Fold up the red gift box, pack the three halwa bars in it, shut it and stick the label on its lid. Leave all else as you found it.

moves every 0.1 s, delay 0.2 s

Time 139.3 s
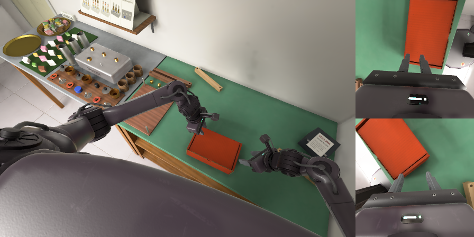C560 R575677305480591537591503541060e598607203 L527672340539592501461517409015e433604307

R501498497494528500500
R502497498495528500500
R501498497495528500500 L500500499
R500498496494528500500
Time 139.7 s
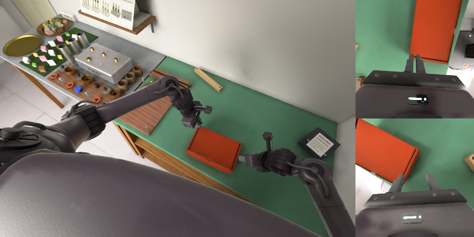C560 R576676304496594535600505498060e591611203 L525671343541591500462518409000e431603307

R500497496494528500500
R501497497494528500500
R501498496495528501466
R504498497498527501500
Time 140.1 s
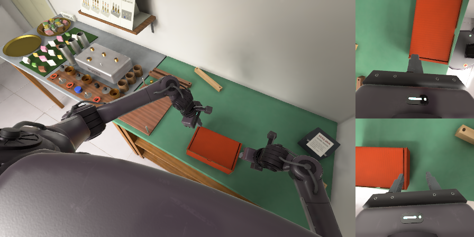C560 R577676303508596525590504456060e580618206 L526671343541591500462518409000e431603307

R509499497502526501500
R518500498507524501500
R525501499513522501500
R530501500517521501500
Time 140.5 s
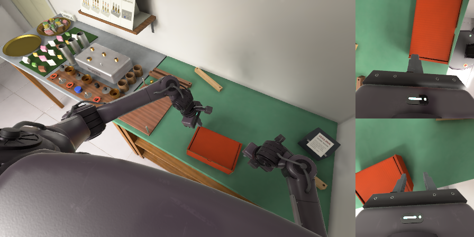C560 R581675302516596523566507425031e577619204 L526671343541591500462518409000e431603307

R533501500520520501500
R534501501521520501500
R535501501522520501500
R535501501522520500500
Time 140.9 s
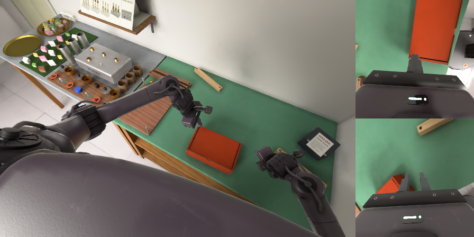C560 R595676303524588542539531413026e591608192 L525671343541591500462518409000e430603307

R536500500521519500500
R536500499521519500500
R535500499521520500500
R535500499521521500500
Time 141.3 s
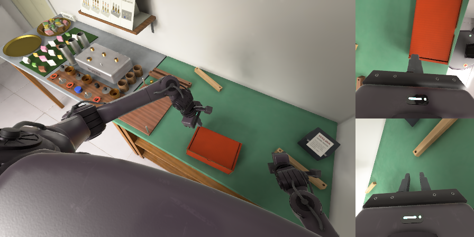C560 R611677303538572558512558420026e591605186 L526671343541591500462518409000e431603307

R536500498521520500500e482513506
R536499498521520500500e483514510
R536500498521520500500e480516515
R535503500520519500500e480518523
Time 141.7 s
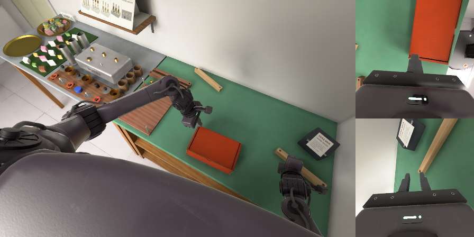C560 R627677303557553563490581442026e583611188 L526671343541591500462518409000e431603307

R536506504518518500500
R538513511516516501500
R537519517513513501500
R528517516509509500500
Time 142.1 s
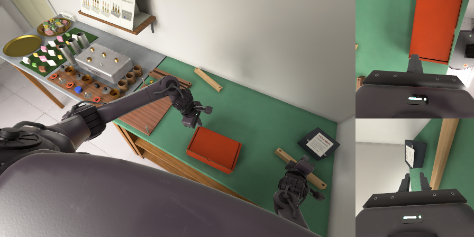C560 R644681305573536557477593471026e576618201 L526671343541591501462518409000e431603307

R518512512506506500500
R509505505
hold
hold
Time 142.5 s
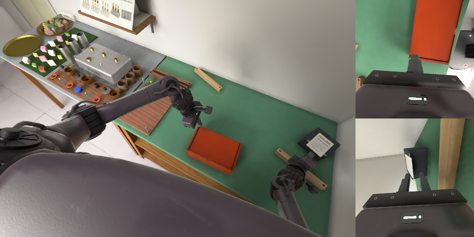C560 R653687310579531553475595483026e574621216 L525671342541591500462518409000e430603306

hold
R507501505
R514502510
R518501513
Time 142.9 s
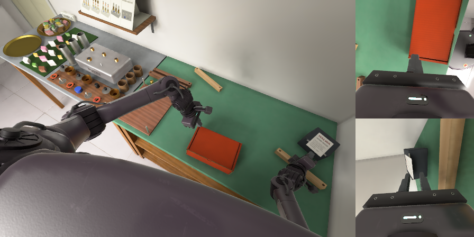C560 R655687311579531553475595482026e575621219 L526671343541591501462518409000e431603307

R518500512
R517499511
R513499508
R507499504
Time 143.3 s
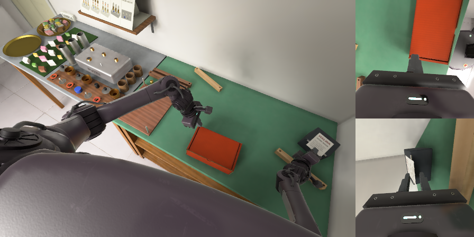C560 R663688316579531553475595482026e578618228 L525671343541591500462518409000e430603307

hold
hold
R499498499500500500474
hold
hold
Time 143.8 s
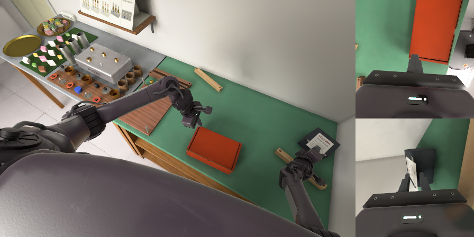C560 R665688318579531553474595482026e579618231 L525671343541591500462518409000e430603307

hold
hold
hold
hold
hold
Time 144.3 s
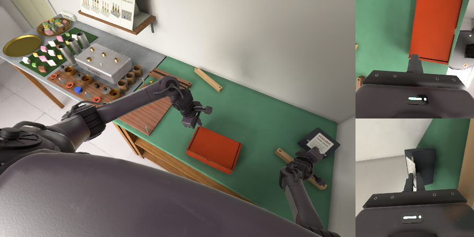C560 R665686318579530553475595483001e579618231 L526671343541591500462518409000e431603307

R497503498
R494497496
R489487493e501504475
R484472489e502503461
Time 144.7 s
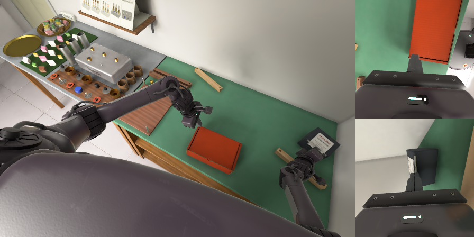C560 R665686318579530553475595483000e579618229 L526672343541591500462518409000e431603307

R478464487500499500500
R473466491501497500500
R467476499501495500500
R458487508501492499500
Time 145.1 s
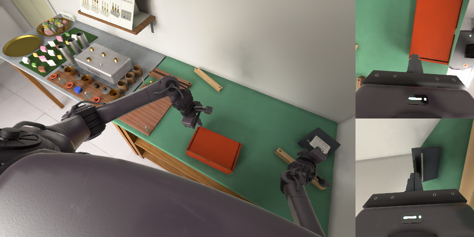C560 R657674314578531554474595482000e578619211 L525671343541591501462518409000e430603307

R449495513501489499500e492501488
R444497514502488499500e493501490
R443497514502488498500e492501492
R442497513502488499500e491501494
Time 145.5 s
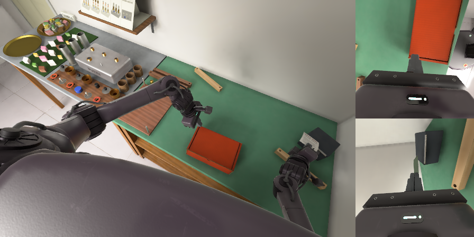C560 R638670317570530564477595480000e575619203 L526671343541591500462518409000e431603307

R443496513502488499500e492501496
R444497513502488499500e493502497
R444497513502487499500e493502499
R443498513501487499500e492502501
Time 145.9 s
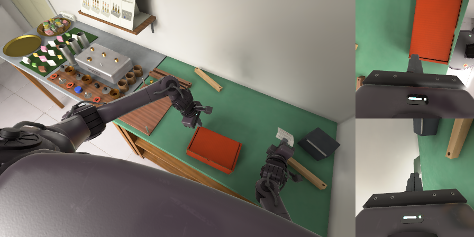C560 R613669324558527577483596479000e571620201 L526671343541591500462518409000e431603307

R443497513501488499500e492502503
R443497512502488499500e493503505
R443497512502488499500e493503506
R443497512502488499500
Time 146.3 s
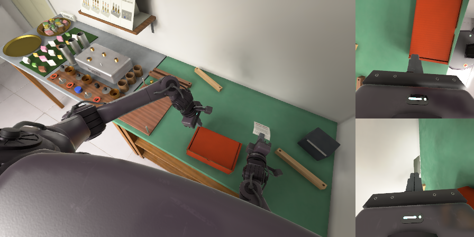C560 R588668330543525587488597478000e568620201 L526671343541591500462518409000e431603307

R444497511502488499500
R448499504502491499500
R453502495502495499500
R459505483503500498500
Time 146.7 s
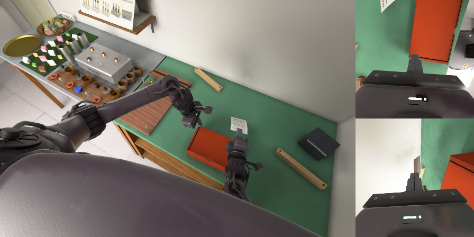C560 R564667335528521594494598480000e563622203 L526671343541591500462518409000e431603307

R465507473505506498500e470501496
R471510463506510498500
R476510459506512498500
R482509465505511499500
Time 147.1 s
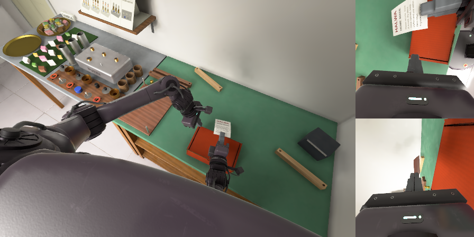C560 R546669327531515594495599485000e550622200 L526671343541591500462518409000e431603307

R489506476503508499500
R496503488
R500501496501502500500
hold
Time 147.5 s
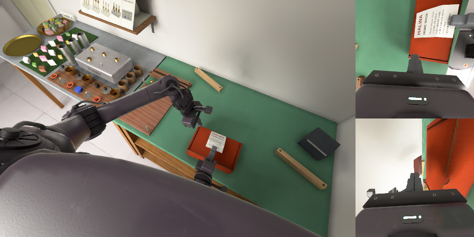C560 R540673314544509589496600492000e539620199 L526671343541591500462518409000e432603307

R501499499500500500500
R500499499
hold
hold
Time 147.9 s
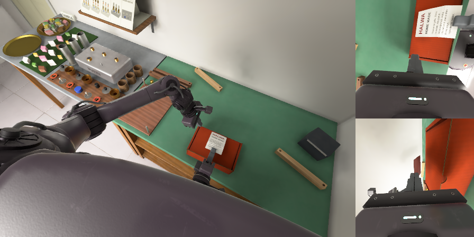C560 R540673313545509589496600492000e537620199 L526671343541591500462518409000e431603307

Re506502505
Re510503508
Re510503508
R501502499 L508500494
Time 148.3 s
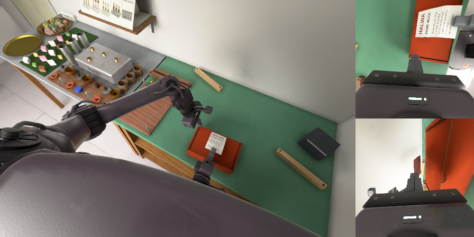C560 R539673314545509589496600492000e540621201 L526671343541591500462518409000e432603307

R500505499 L516501487
R501508498 L528501479
R501511498 L536503473
R502513499 L537506472
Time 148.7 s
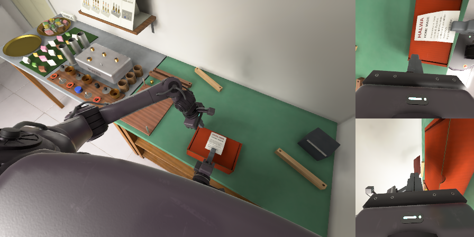C560 R540675313545509589496600492000e540621203 L531672340541591500462518409000e436605306

R502513499500501500500 L533510476
R501512499 L524516481
R500511500 L516521486
R500506500 L508521492
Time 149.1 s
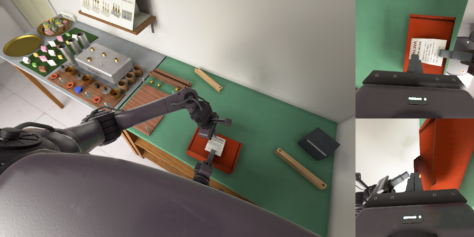C560 R540681313546509588496600492000e536621207 L545676329541591500462518409000e445608304

L502517497
L500515498
R500500498 L500513500
L503507506
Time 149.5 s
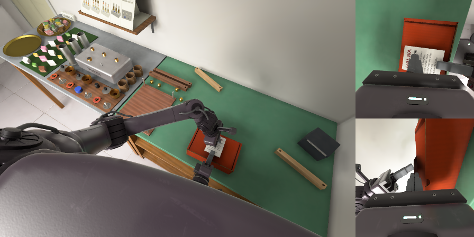C560 R540683314546509588496600492000e536621208 L549685326541591500462518409000e448609302

L506506513500500500500
L509504517
R500499498501500500513 L510502519
L508502516
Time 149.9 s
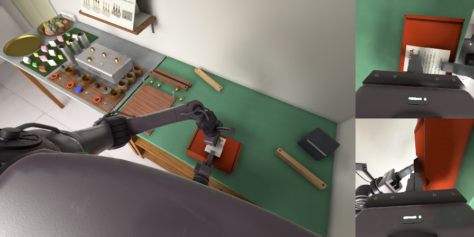C560 R541683314546509588496600492000e536622209 L550687329541591499461517409000e453608304

hold
hold
hold
R500499500
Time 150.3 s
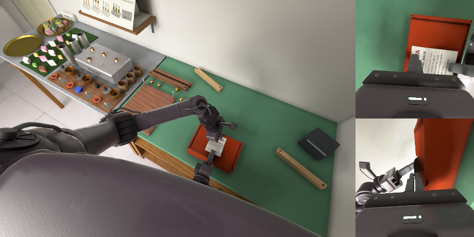C560 R540683314546509588496600492013e536621208 L552687334541591500462517409000e455607305

R500499500
R497498494
R494498486
R492498479499500500500
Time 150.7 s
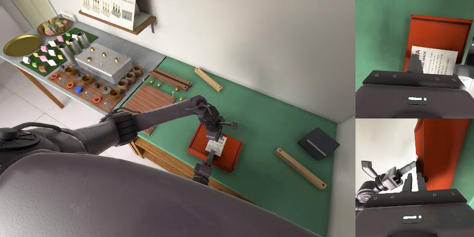C560 R540683313546509588496600493013e536621208 L553687334542591500462518409000e455607305

R491498476498500501500
R496504476494500503500
R502511478491500505500
R506518487491500505500
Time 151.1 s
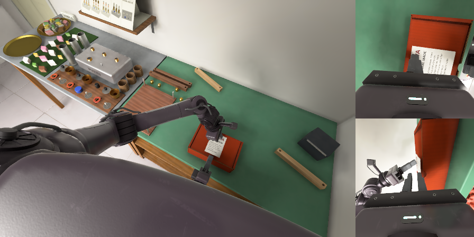C560 R536683305546512588494599490013e536620200 L553687334542591500462518409000e455607305

R507522496493500504500
R508517504496500502500 L497502493
R506510508 L493503486
R503504506 L489503479
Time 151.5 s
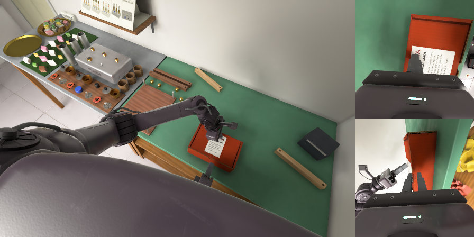C560 R539691300544525586488597478013e538620198 L552687334542591500462518409000e454607305

L487503475
L486504472
L487504473
L487504474
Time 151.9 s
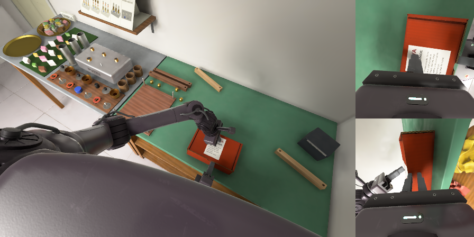C560 R540692302545526586488597477013e538620199 L549687327542591501462519409000e447610301

L487504474
L488504476
L489504479
L492504484
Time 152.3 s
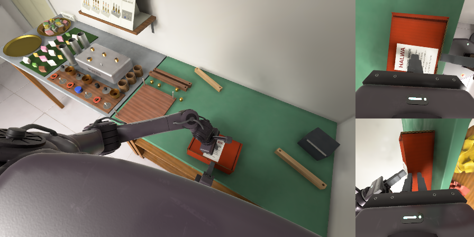C560 R540692302544526586488597477013e538620199 L544687318542591501462519409000e440612298

hold
L497504493
hold
R501499500 L497502494
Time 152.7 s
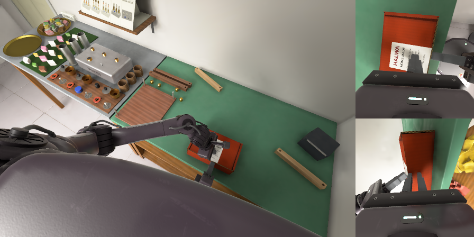C560 R540692302545526586488597477013e538620199 L542687314542591501462519409000e438612297

R499495494 L496494496
R499489486500500500540 L494485498499500501540
R503484479498500501540 L489475504499497500540
R510481477496500502540e524493469 L480474507498493500540
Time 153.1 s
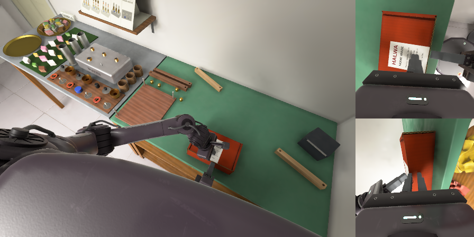C560 R540690299545526586488597477013e539619195 L541684313542591500462518409000e437612297

R523478476493500503540e535489466 L467478512496486501540
R535475477491500505534e542484463 L457482517494480501540
R539474478490500506500e543479465 L452484518494477501534
R537474479490500505500e541477471 L452485517494478501500
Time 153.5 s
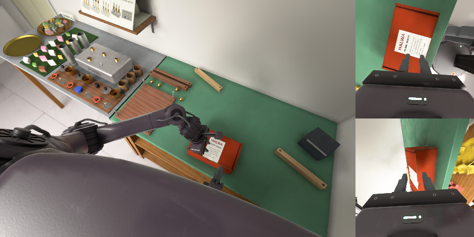C560 R549681290543537582483593467053e553614180 L527675319541591504481512403041e426610296

R529478483493500504500 L461487513495482501500
R520485489495500503500 L473491509497488501500
R510493494 L487495505498494500500
R504497498 L496499501499498500500
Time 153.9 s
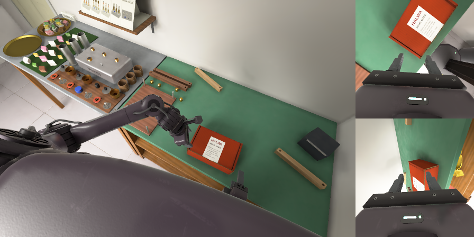C559 R562672283539550577477587456060e568605170 L511669326538592508508505400060e413605294

hold
hold
L500499499
hold
hold
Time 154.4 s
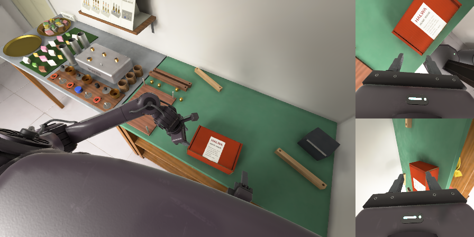C560 R563671282539550577477587456060e568605170 L509669326538592508510504401060e412605293

R500500499 L500499499
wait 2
L508501496502504500460
L518502492503510500460
L528504487504516499460
L534507484505521499460
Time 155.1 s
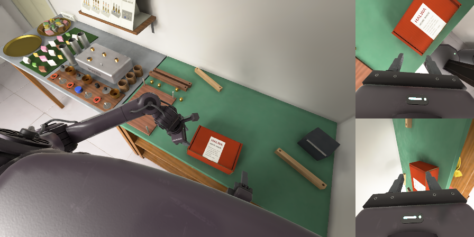C560 R563671282540550577477587456060e568605170 L512669325538592507505506400060e415606294

L538508483506523499460
L538508483506522499471
L535512483505517499500
L532516484504511500500
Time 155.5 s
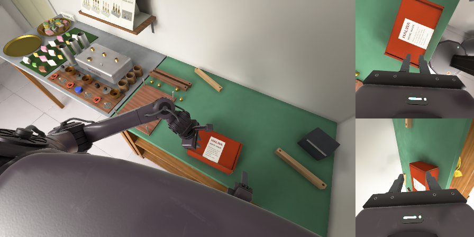C560 R563671282540550577477587456060e568605170 L527673319541591502474514404020e427609298

L526518486502505500500
L519518489
L509516494
L501514497
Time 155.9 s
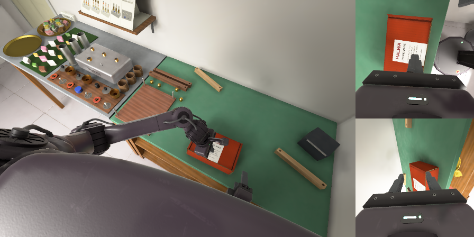C560 R563671282540550577477587456060e568605170 L540680312541591500461518410000e437612297

L499514499
L498513499
L498507497
L496502494
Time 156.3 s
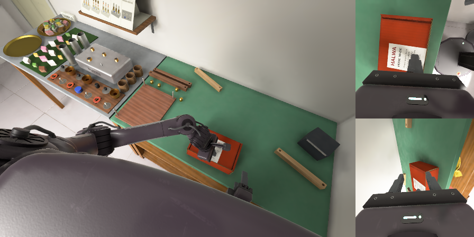C560 R563671282540550577477587456060e568605170 L542687311541591500461518410000e438613296

L495502491
L495502491
L496502493
hold
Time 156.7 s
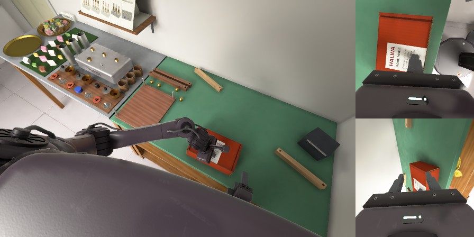C560 R563672282539550577477587456060e568605170 L541687310542591501461518410000e436613295

hold
L496492499
L493482501499500500540
L488475507499497500540
